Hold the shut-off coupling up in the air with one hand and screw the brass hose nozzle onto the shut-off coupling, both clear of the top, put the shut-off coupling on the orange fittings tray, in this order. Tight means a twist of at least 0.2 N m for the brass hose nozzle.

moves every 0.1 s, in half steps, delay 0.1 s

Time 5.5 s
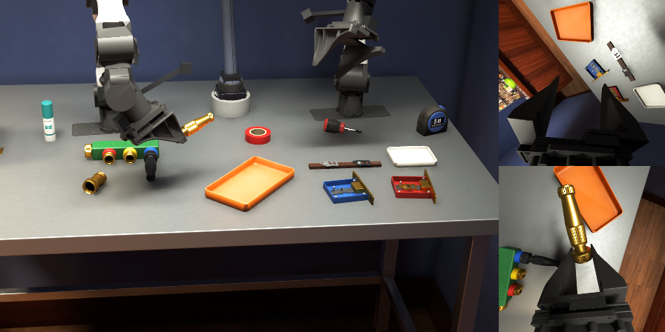C527 R472680641552585499551468420030 L543657673471579445563559551075

R581436587493480450500 L314464514490468624500
R566456560 L314466506497474621500
R548468536 L314466483502478604500
L323466456502482584500
L347472428498482562500
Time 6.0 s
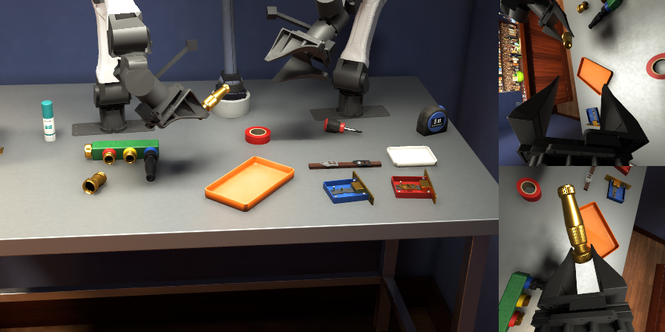C527 R483674654567574503552456427030 L514660680440554441518581556075

L373484408
R513478509499500488500 L407496412
R511478511 L437498426
L461486445
hold
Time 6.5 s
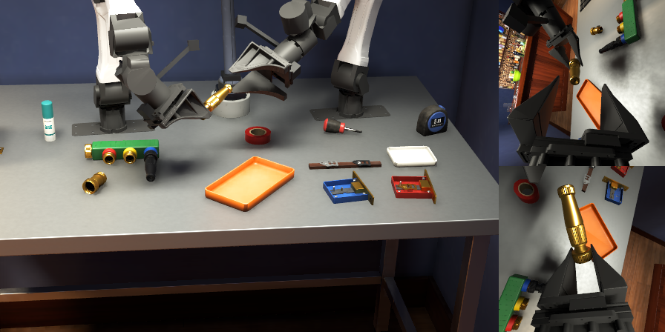C527 R483673654568573502551455427030 L495663670435545439501581559075

L482466476
hold
hold
hold
hold
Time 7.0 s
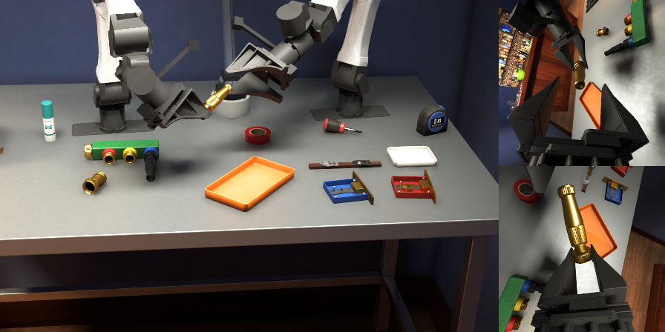C527 R483673654568573501550455426030 L493662667435541437497582557075

hold
R509482505 L486486481496496504500
R508484503499500492500 L479494472496494504494
R508484501 L468502459499492506500
L461506445499490506493
L454508438497490508500
L452504434495490509494
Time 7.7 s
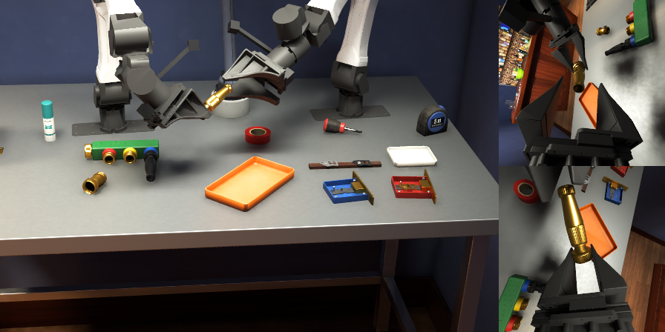C527 R483673654568573501550455427030 L491664665436543436497582558062

L452500436
L454496442493494509494
L461492451
L468488461
L475486472
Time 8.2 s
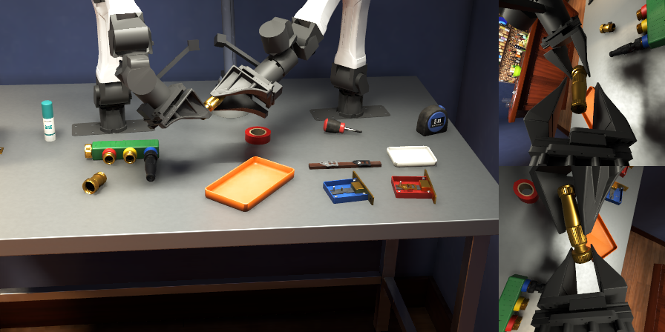C527 R483673654568573501550455427030 L485669656438543435494581558050

hold
hold
L489482487495498507460
L489482489497498506460
L489484489497498506460
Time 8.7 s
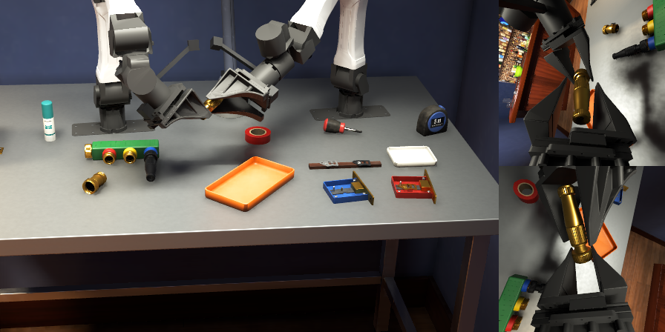C527 R483673654568573501550455427030 L483669654437541434493582557043

L489484489497498506476
hold
hold
R508484503499498492526
hold
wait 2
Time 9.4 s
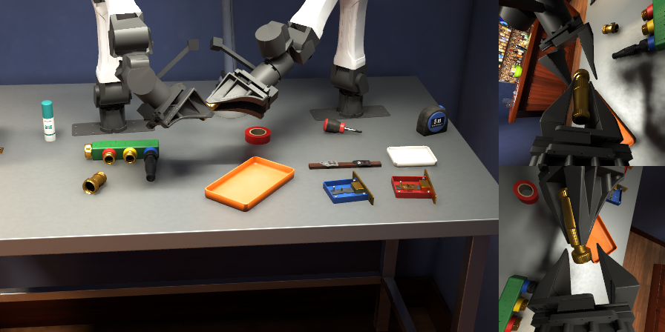C527 R483673654569573501550454426056 L483670654437542434494581558024

R499490494500500496500
R486498479500500498500
R460508460497500506500
R424520437488496519500
R386532422479492532500
R354544425472484549500
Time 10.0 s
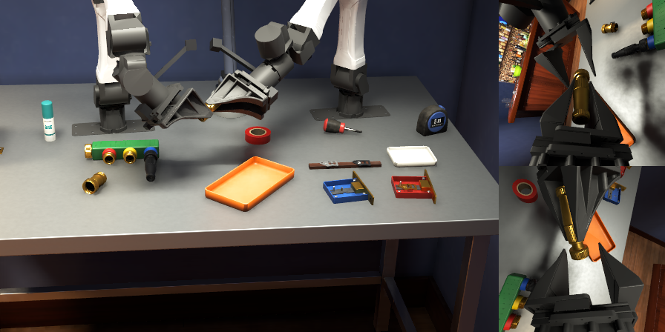C527 R481673651568573501550454426056 L483670654438542434494581558024

R332554440470472563500
R317562455471462575500
R308566466477452580500
R303568472486446584500
R303572472496442583500
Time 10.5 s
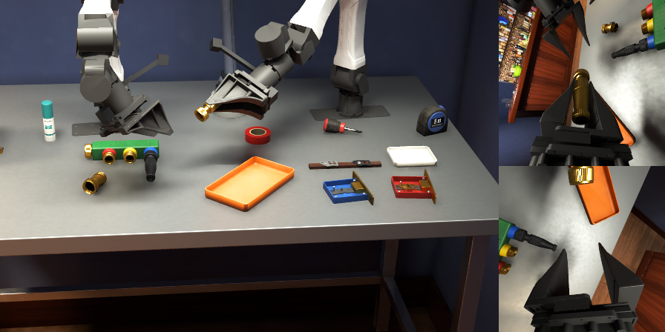C527 R458679638547588491566458437056 L483670654438542434494581558024

R306576468502440580500
R327584476509444570500
R363590495515450557500
R400588509518460540500
R435576512
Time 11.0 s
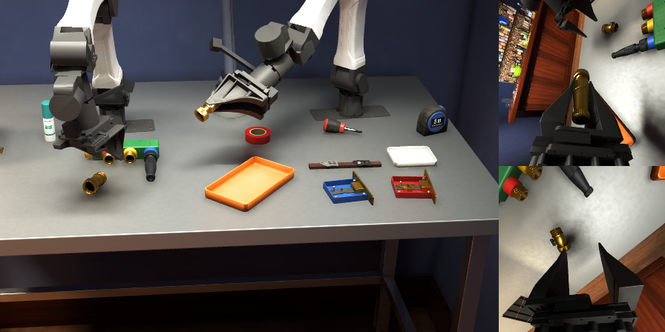C527 R431691632513599498590487458056 L483670654438542434494581558024

R461558508
R474544506
hold
R486522501
R488518501502498504500
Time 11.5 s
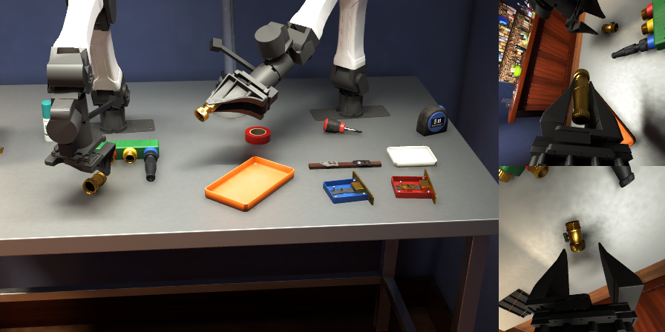C527 R424699633503600504595499468056 L483670654438542434494581558024

hold
hold
hold
R487524507
R483532508
R477546508502500504500
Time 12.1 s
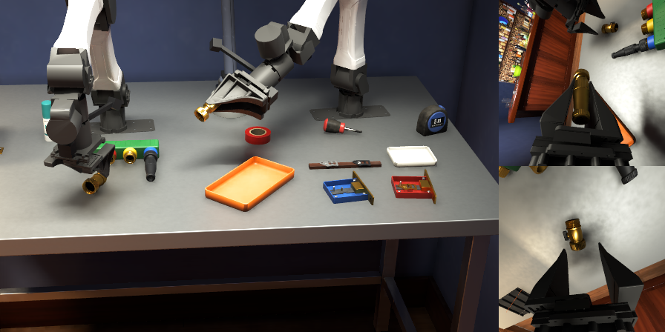C527 R424700633502600503595499469056 L483670654438542434494581558024

R474558506
R476566504
R480568500500498504500
R484562498500498504500
R488552497
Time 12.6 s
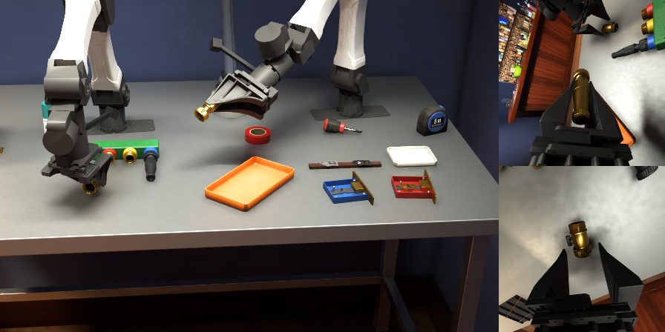C527 R421707634501600503595500468056 L483670654438542434494581558024

hold
hold
hold
R490518503502498502460
R491516507504498502460
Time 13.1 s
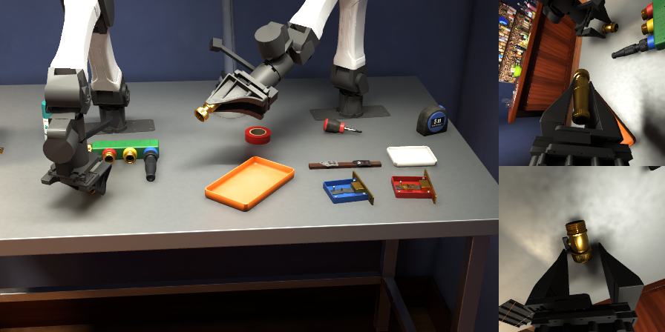C527 R421710633500600501595500468041 L483670654438542434494581558024

R491516509504498502460
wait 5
R492498503502500502500
R494476497498500500500
R507436493495506494500
R529396491491512485500
R570376499491524467500
R617372509491536449500
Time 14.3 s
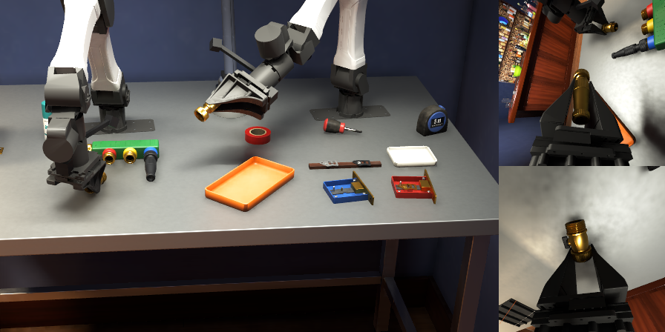C527 R421708633501600502595500468031 L483670654438542434494581558024

R661380521497548430500
R693396528510554415500
R718410532521556404500
R724418537533554400500
R707422543538548408500
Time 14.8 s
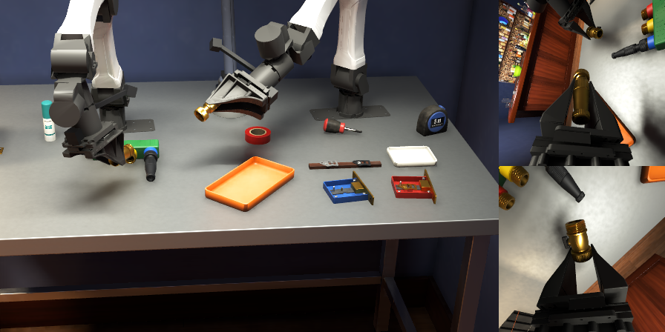C527 R444691634533594495581470449031 L483670654438542434494581558024

R679420541535542420500
R638426537526532439500
R599434531
R564448520
hold
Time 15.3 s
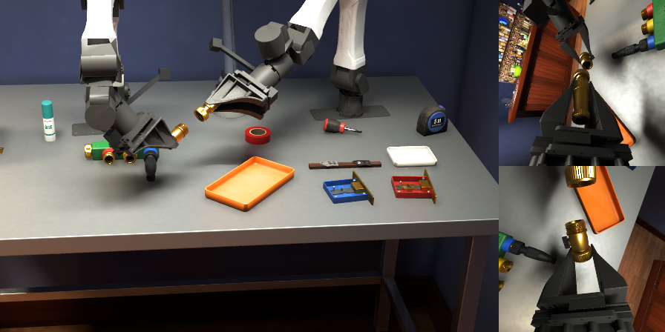C527 R467685641560580502559457431031 L483670654438542434494581558024

R525470506
hold
hold
hold
hold
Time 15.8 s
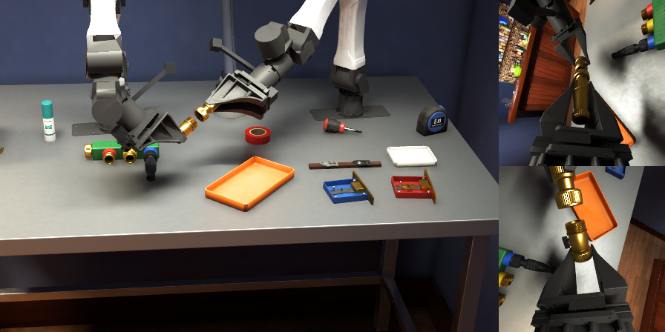C527 R470682641564577500553456428031 L483670654438542434494581558024

R520476516501498490500
R526474524503496488500
R529472527505494487500
R529472529505494487500
R524472524505496487500
R518474520
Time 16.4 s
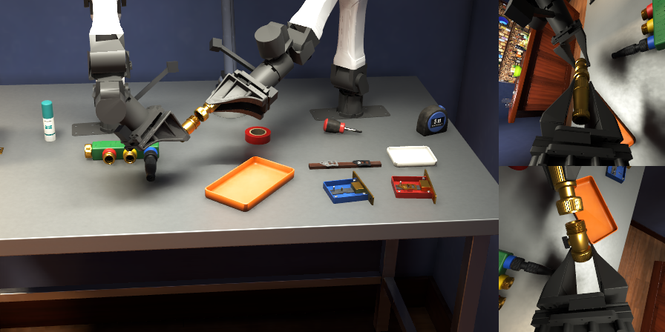C527 R472682642565576502554456429031 L483670654438542434494581558024

hold
hold
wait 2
R510478519505498491500
R510478521507498491500
hold
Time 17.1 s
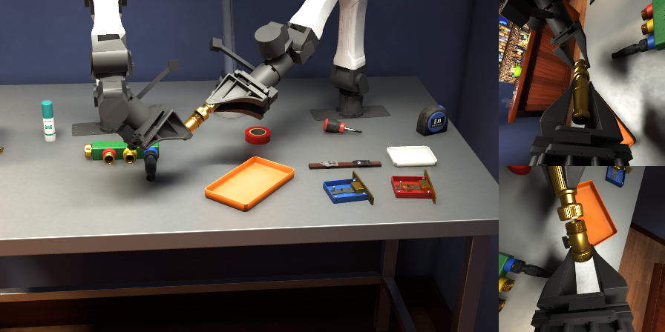C527 R473681643566575503554456429031 L483670654438542434494581558024

hold
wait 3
R511478513
R513478515
hold
hold
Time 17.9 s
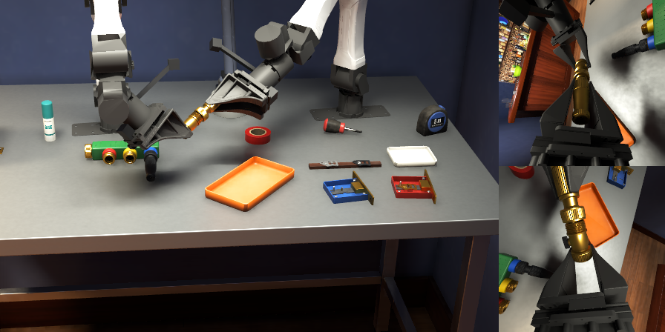C527 R473681644566575505554457428031 L483670654438542434494581558024

R516478517503498492500
R518476520503496490500
R523470526507496487500
R525464532509494485500
R523464530509496485500
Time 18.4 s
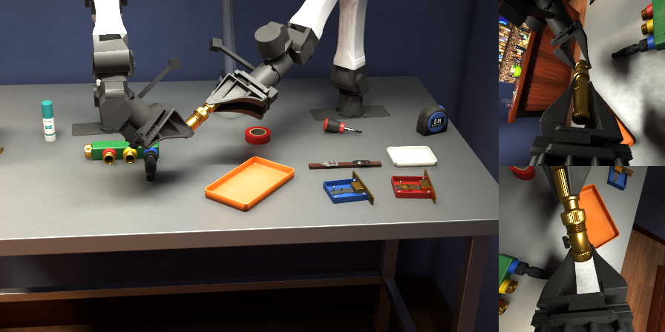C527 R474681645566575506555457428031 L483670654438542434494581558024

hold
R523464528509496485500
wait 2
L491480495479512488500
L492484499461526468500
L494490501434544436500
L496496500411562406500
L500496498393574384500
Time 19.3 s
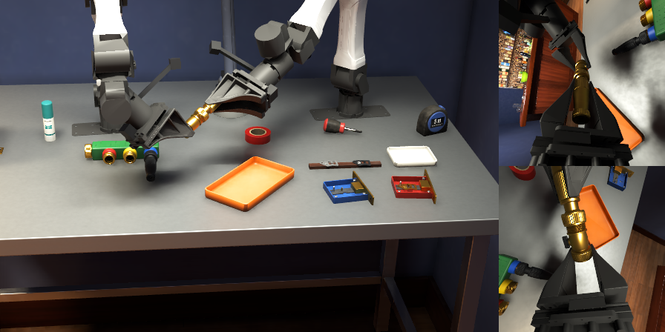C527 R474681645566575506555457428031 L483671654438542434507587549024

L503498494379580371500
L507496489372584361500
L511494485368586358500
L510492481366586356500
R519466526 L512490475364586354500
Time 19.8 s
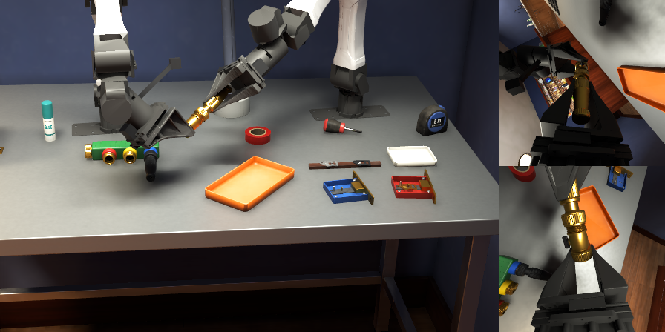C527 R475680645567574507554458428031 L483671655438543435568572483024

R516470519505496487500 L509486471362584354500
R511476511503498490500 L507484467360584355500
R508480503501500492500 L505480465360584355500
R504482498499502494500 L503476466360584355500
R501486490498504496500 L499472468360584355500
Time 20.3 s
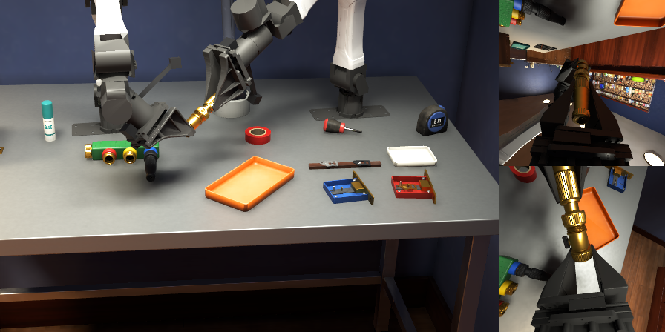C527 R475680645567574507555457428031 L484671655439544434568486428024

R499490486496506496500 L495468470360584357500
R499490486 L492464477358586359500
R501488490 L488462481356588361500
R506484495500502496500 L485460487356590361500
R508480503503502494500 L481462494361588367500
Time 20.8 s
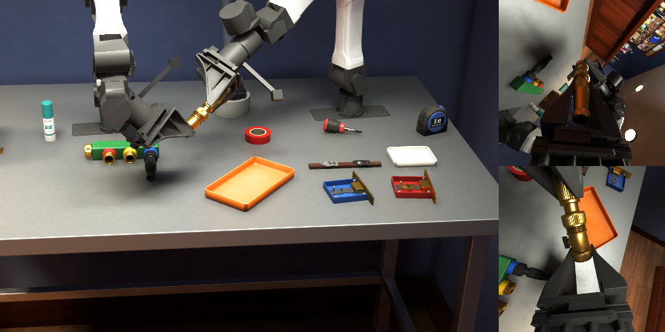C527 R474681644567574505554456428031 L484671653440544434496415447024

R511476509505500491500 L486474499387574392500
R513474513507500489500 L490486503418554421500
L492490505
hold
hold
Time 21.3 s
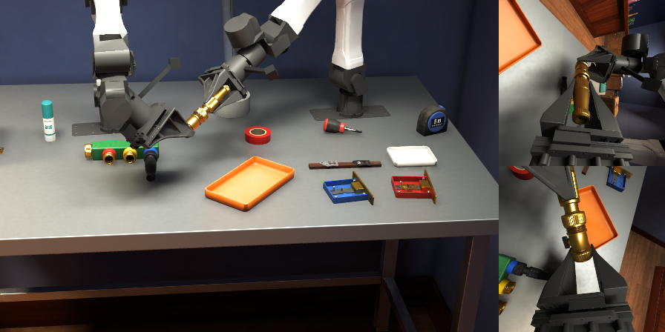C527 R474681644567574505555456429031 L484671653440543433441419500024

L494490503487508493500
hold
hold
L500510504527478528530
L505528506561454554500
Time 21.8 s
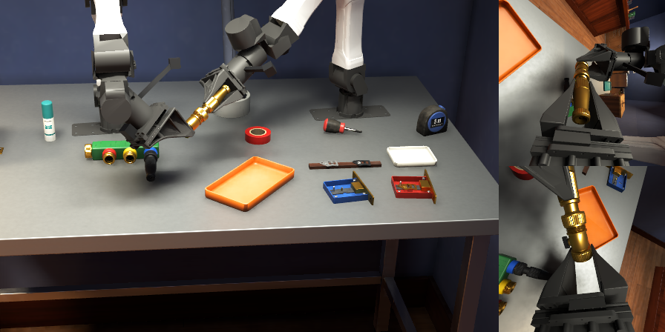C527 R474681645567574506555456429031 L484671653440543433438422505024

L503532508593432588500
L497530508615418612500
L493524509624408627500
L493526513631404634500
L492526517636404638500
